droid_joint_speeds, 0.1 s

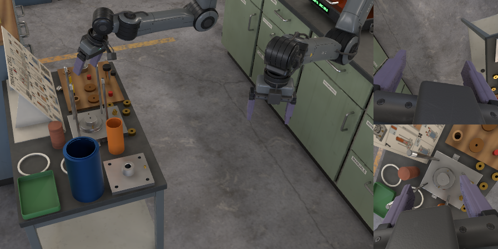R joints -12 3 57 105 23 -81 39, 165 -681 281, -2 -40 -92, -90 41 -16, 77. L joints 24 -12 -38 89 13 -115 27, 464 -57 391, 0 0 -100, 0 -100 0, 94. Torso joints 643. Base. Camera 1417 -210 1191, -74 -6 -67, -11 99 4

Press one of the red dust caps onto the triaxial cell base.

[0.01, 0.02, 0.00, -0.01, 0.00, 0.00, 0.01, 0.17, 0.01, -0.01, 0.00, -0.02, 0.00, 0.01, 0.00, 0.00, 0.000, -0.002, -0.001, -0.01]
